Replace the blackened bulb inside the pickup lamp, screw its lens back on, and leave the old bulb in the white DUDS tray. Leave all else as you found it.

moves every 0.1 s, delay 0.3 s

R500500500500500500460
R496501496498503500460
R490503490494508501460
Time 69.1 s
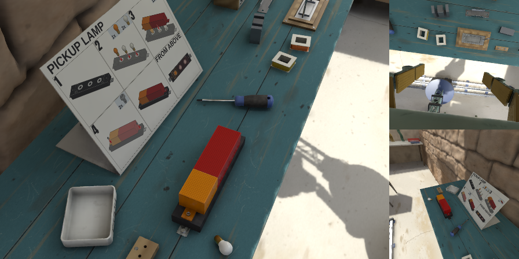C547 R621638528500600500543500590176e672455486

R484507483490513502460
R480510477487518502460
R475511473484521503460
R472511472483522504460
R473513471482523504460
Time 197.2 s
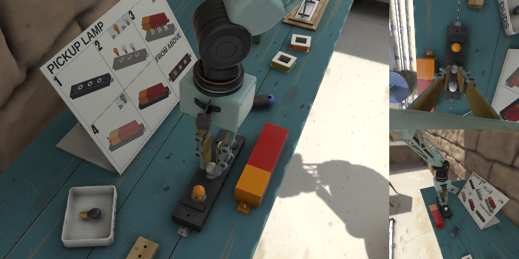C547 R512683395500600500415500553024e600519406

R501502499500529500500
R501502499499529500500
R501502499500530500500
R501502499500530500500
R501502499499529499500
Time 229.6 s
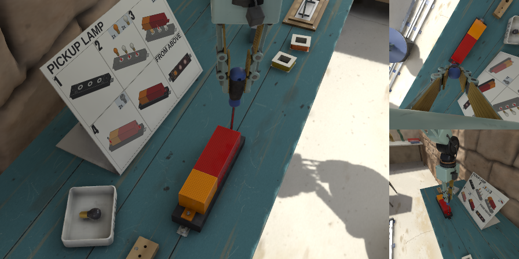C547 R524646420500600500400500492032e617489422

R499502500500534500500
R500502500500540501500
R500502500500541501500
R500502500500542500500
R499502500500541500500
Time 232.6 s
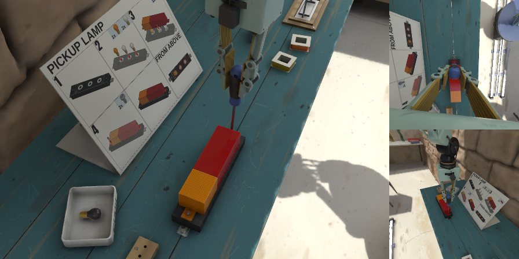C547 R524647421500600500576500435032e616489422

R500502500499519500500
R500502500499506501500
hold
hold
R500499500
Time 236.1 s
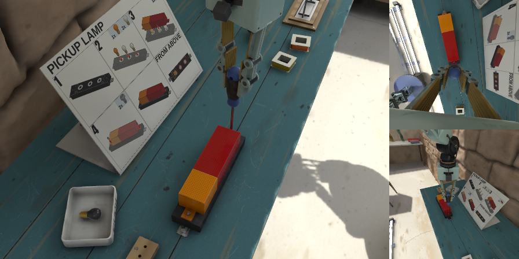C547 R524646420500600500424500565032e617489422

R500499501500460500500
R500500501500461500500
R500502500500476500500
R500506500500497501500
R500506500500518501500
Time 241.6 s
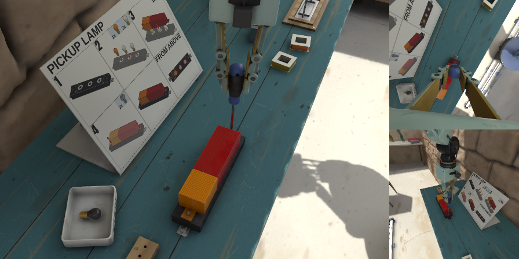C547 R524646421500600500600500494032e617489422

R500500500501459500500
R500500500501459500500
R500500500500460500500
R500499500500460500500
R500499500500459500500
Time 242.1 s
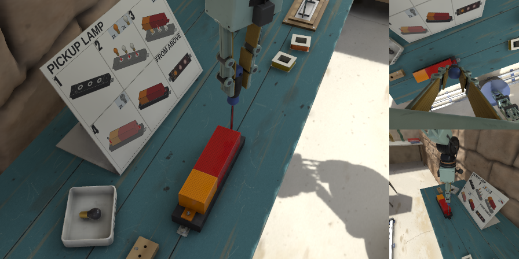C547 R524646421500600500577500564032e617489422

R500500499500460500500
R500500499500460500500
R501500500500459500500
R501499500500460500500
R500499500500460500500
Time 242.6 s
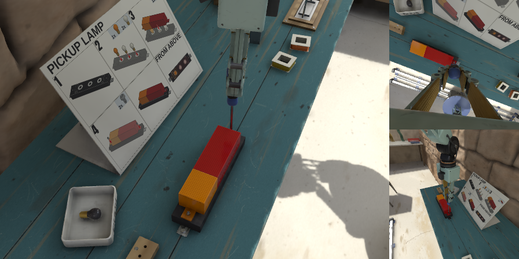C547 R524646420500600500511500599032e617489422

R500500500500459500500
R500500500500459500500
R501500500500460500500
R501499500500460500500
R500500500500459500500
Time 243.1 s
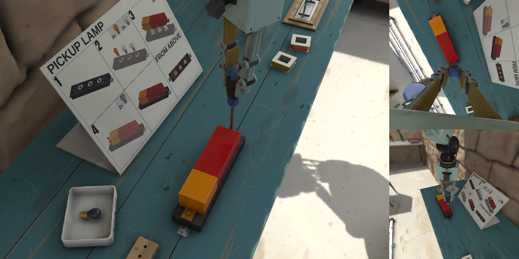C547 R524646420500600500438500579032e617489422

R500500500500459500500
R500500500500460500500
R500499501500460500500
R500501501500471500500
R500505500500491500500
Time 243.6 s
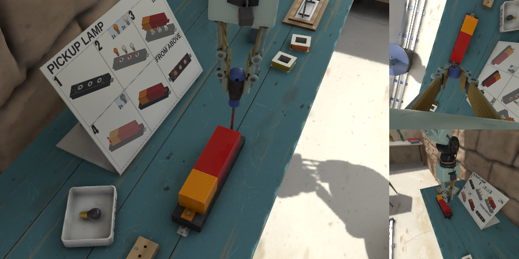C547 R524646420500600500401500514032e617489422

R500506500500512500500
R500504500500528501500
R500502500500537500500
R500502500500540500500
R499502500500540500500
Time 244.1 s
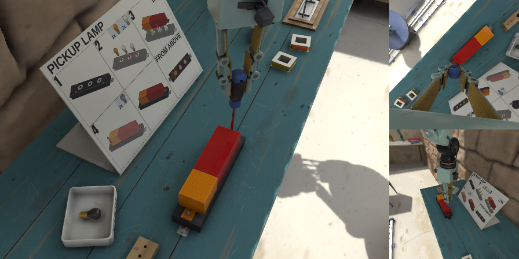C547 R524648420500600500402500482032e616489422

R500502500500540500500
R500502500500541500500
R500502500500541500500
R500502500500540500500
R499502500500541500500
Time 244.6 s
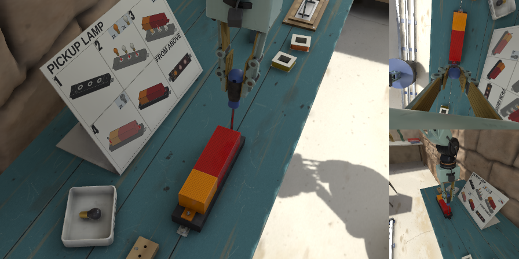C547 R524648420500600500414500551032e616489422

R499502500500541500500
R500502500500540500500
R500502500500540500500
R500502500500541500500
R500502500500541500500
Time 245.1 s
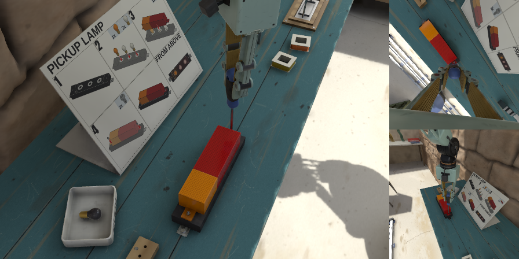C547 R524648420500600500473500596032e616489422

R500502500500540500500
R500502500500540500500
R500502500500541500500
R500502500500541500500
R500502500500540500500
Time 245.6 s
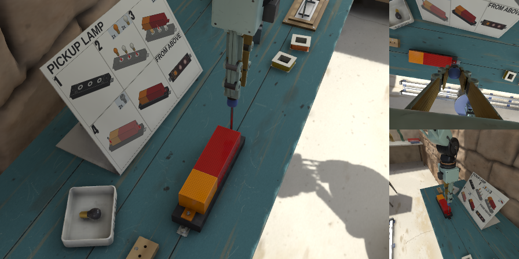C547 R524648420500600500546500589032e616489422

R501502500500540500500
R500502500499540500500
R500502501499541500500
R500502500499541500500
R500502500500540500500
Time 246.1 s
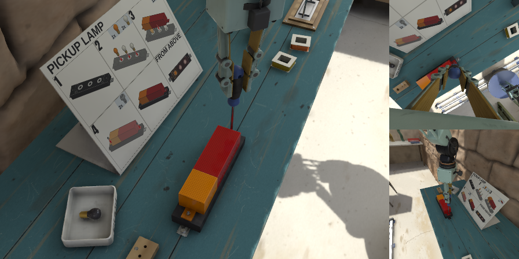C547 R524648420500600501595500533032e616489422

R500502500500540500500
R500502500500540500500
R500502500499540500500
R500502500499541500500
R500502500500541501500
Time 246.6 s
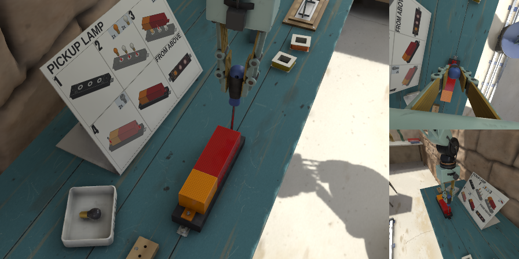C547 R524648421500600501591500459032e616489422

R500502500500541500500
R499502500500534500500
R500502500500519501500
hold
hold
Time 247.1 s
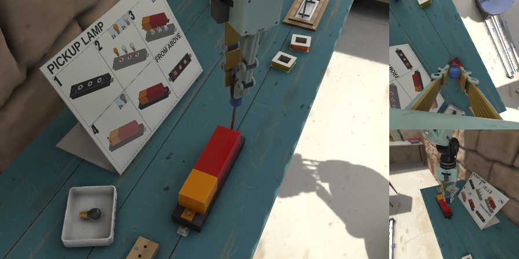C547 R524648421500600500538500407032e616490422

hold
R500499500
R500497500500497500500
R500496500500483500500
R500497500500467500500
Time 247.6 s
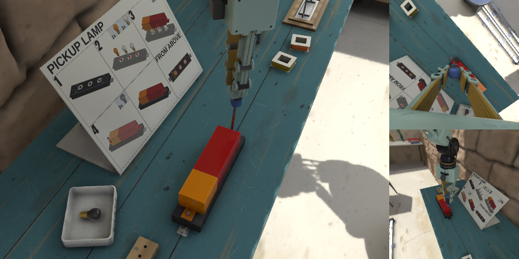C547 R524648421500600500522500402032e616489422

R500499500500460500500
R499500500500460500500
R499500500500460500500
R500500500500460500500
R500499500500460500500
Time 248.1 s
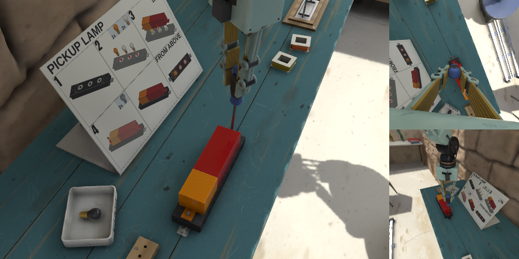C547 R524647421500600500559500419032e617489422

R500500500500460500500
R500500500500459500500
R500500500500459500500
R500499500500460500500
R500499500500460500500
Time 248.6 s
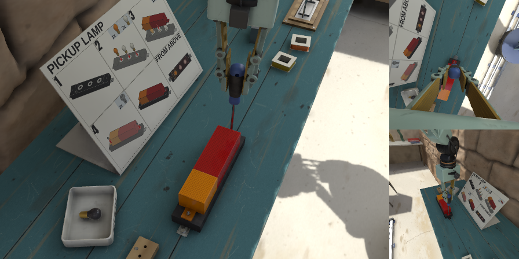C547 R524647421500600500598500482032e617489422

R500500500500459500500
R500500500500459500500
R500500500500460500500
R500500499501460500500
R500500499501460500500
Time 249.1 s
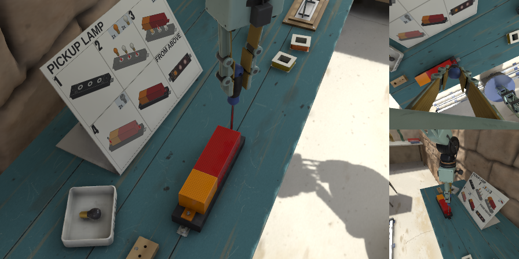C547 R524647421500600500583500555032e617489422

R500500500500460500500
R500499500500459500500
R500499500500459500500
R501500500500459500500
R500500500500460500500
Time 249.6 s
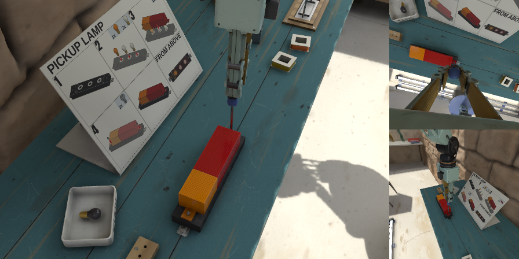C547 R524647420500600500522500598032e616489422

R500500500500460500500
R500499500500460500500
R500500500500459500500
R501500500500459500500
R501500500500460500500
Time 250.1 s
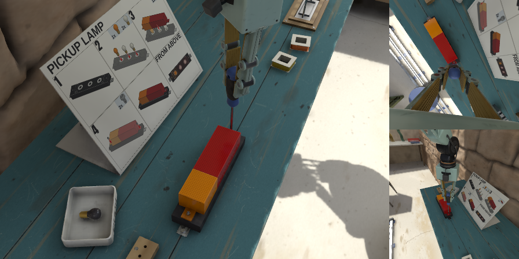C547 R524647420500600500448500586032e617489422

R500499500500460500500
R500499500500459500500
R500500500500459500500
R500500500500461500500
R500503500500477500500
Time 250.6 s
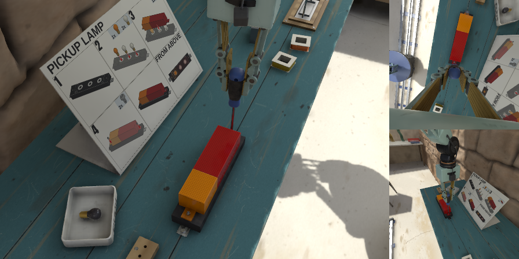C547 R524646420500600500403500526032e617489422

R500506500500497500500
R500506500500518500500
R500502500500533500500
R500502500500540501500
R500502500500541500500
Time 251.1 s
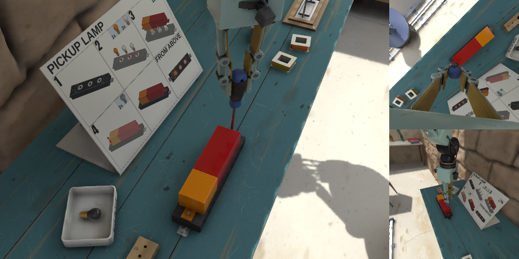C547 R524648420500600500403500477032e616489422

R500502500500541500500
R500502500500541500500
R500502500500542500500
R500502500500542500500
R500502500500541500500
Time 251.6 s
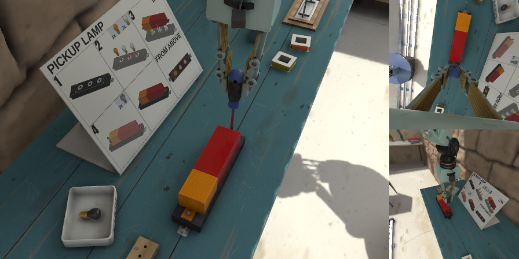C547 R524648420500600500410500544032e616489422

R500502500500541500500
R500502500500541500500
R500502500500541499500
R500502500500541500500
R500502501500541500500
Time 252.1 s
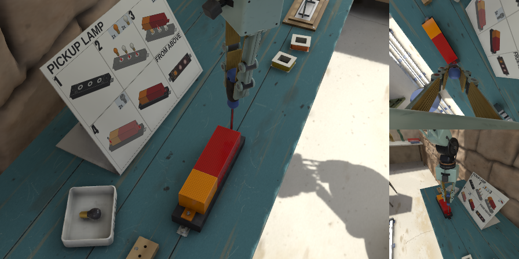C547 R524648420500600500466500594032e616489422

R500502501500542500500
R500502500500542500500
R500502500500541500500
R500502500500541500500
R500502500499541500500
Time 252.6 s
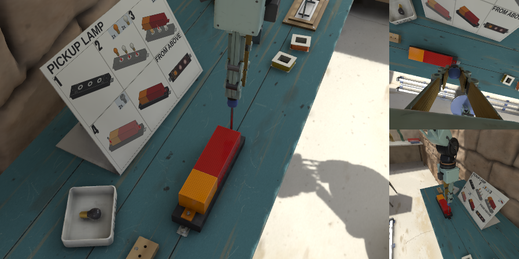C547 R524648420500600500540500592032e616489422

R500502500499542500500
R500502500500542500500
R500502500500541500500
R500502500499541500500
R500502501499541500500
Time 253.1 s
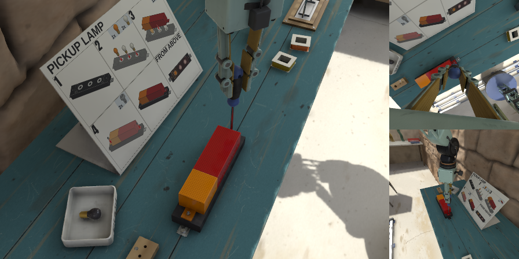C547 R524648421500600500595500530032e616489422

R500502500499542500500
R500502500500542500500
R500502500500541500500
R500502500500541500500
R500502500499541500500
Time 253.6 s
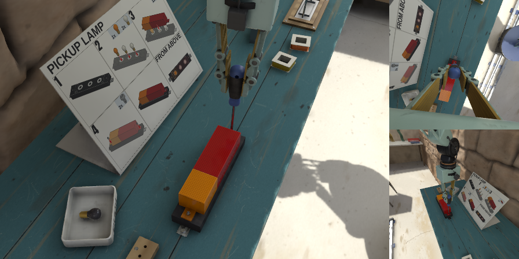C547 R524648421500600500593500463032e616490422

R501502500500542501500
R500502500500537501500
R499502500500521500500
R499502500500507500500
hold
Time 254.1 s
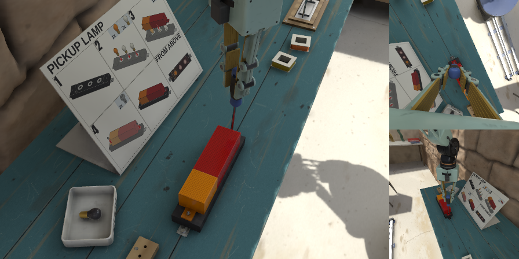C547 R524648421500600500541500409032e616489422

hold
R500499500
R500497500500497500500
R500496500500483500500
R500497501500468500500
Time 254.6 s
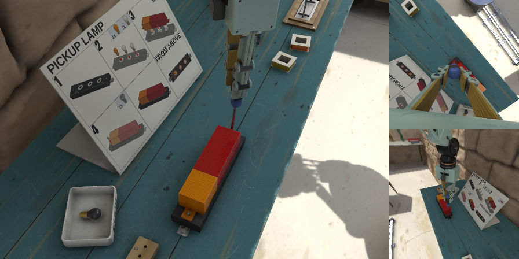C547 R524648421500600500523500403032e616490422

R500499501500461500500
R500500500500460500500
R500500500500460500500
R500500500500460500500
R500499500500460500500
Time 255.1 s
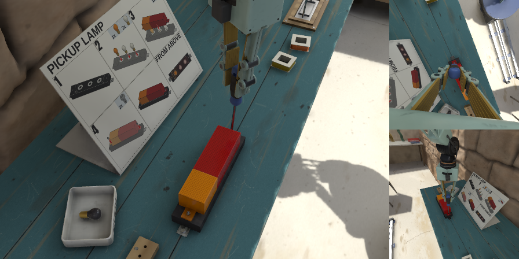C547 R524647421500600500560500420032e616489422

R499499500500460500500
R499500499500460500500
R500500499500459499500
R500500500500459500500
R500500500500460500500
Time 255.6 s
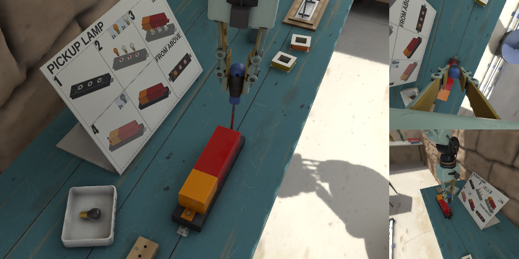C547 R524647421500600500598500483032e617489422

R500500500500460500500
R500500500500459500500
R500500500500459500500
R500499500500460500500
R500499499500460500500
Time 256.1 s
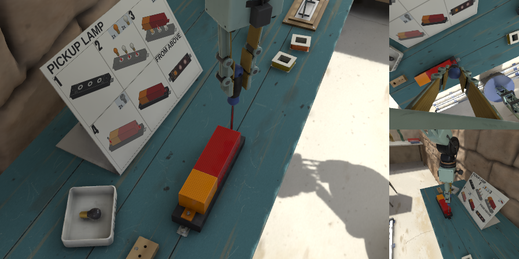C547 R524647421500600500583500556032e616489422

R500500499500460500500
R500500500500459500500
R500500500500459500500
R500499500500460500500
R501499500500460500500
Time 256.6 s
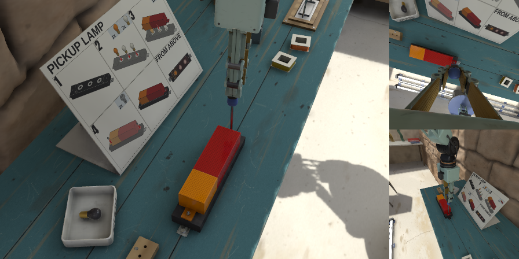C547 R524647420500600500521500598032e616489422

R501500500500459500500
R500500500500459500500
R500500500500460500500
R500500500500460500500
R501500500500460500500
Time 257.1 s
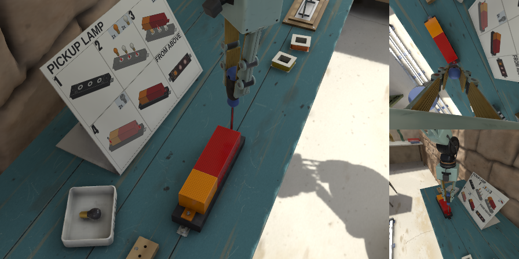C547 R524647420500600500447500585032e616489422

R500500500500460500500
R500499500500459500500
R500499500500459500500
R500500500500461501500
R500503500500477501500
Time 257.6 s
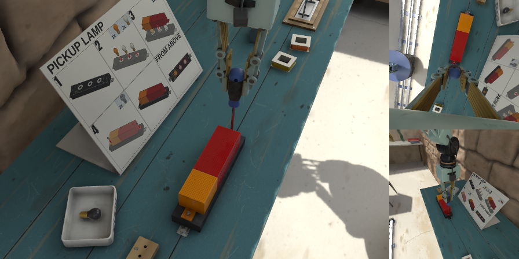C547 R524647420500600500403500525032e616489422

R501506500500497500500
R500505500500517500500
R500503500500532500500
R500502500500539500500
R500502500500541500500
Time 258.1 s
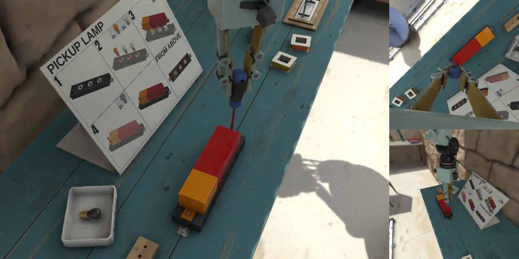C547 R524648420500600500403500475032e616489422

R500502500500541500500
R500502500500541500500
R500502500500541500500
R500502500500541500500
R500502500500540500500
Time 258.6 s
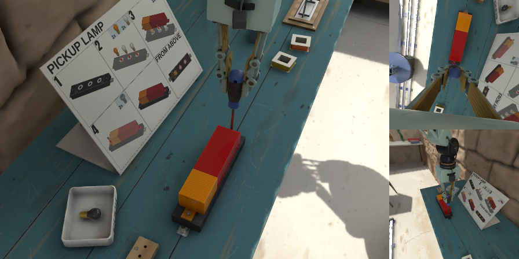C547 R524648420500600500409500542032e616489422

R499502500500541500500
R500502500500541500500
R500502500500540500500
R500502500500540500500
R500502501499541500500
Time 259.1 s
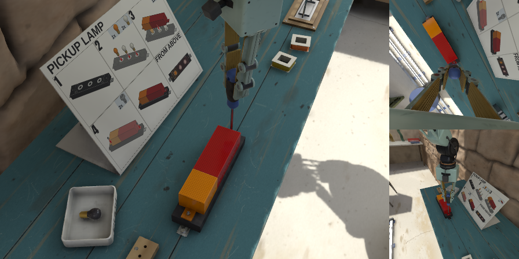C547 R524648420500600500464500593032e616490422

R500502501499541500500
R500502500500541500500
R500502499500541500500
R500502500500540500500
R500502500499541500500
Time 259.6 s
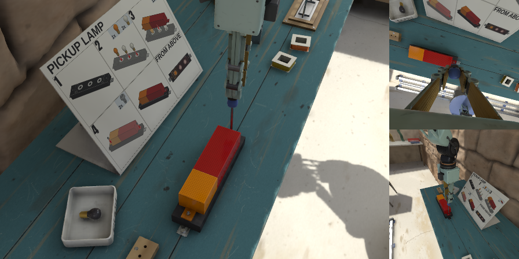C547 R524648421500600500544500590032e616490422

R499502500499541500500
R500502500500541500500
R500502500500541500500
R500502500500536500500
R500502500499520500500
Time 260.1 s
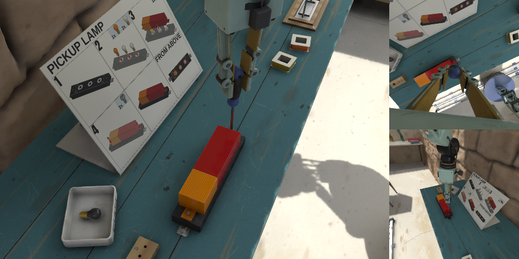C547 R524648421500600500591500542032e616490422

hold
hold
R500502500500502500500
hold
hold
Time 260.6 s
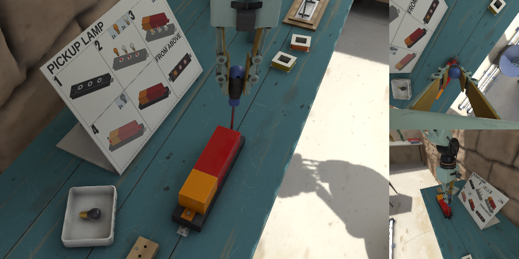C547 R524648421500600500600500497032e616490422

R500502500500514500500
R500502500500527500500
R500502500500532500500
R500502500500532500500
R500502500500532500500
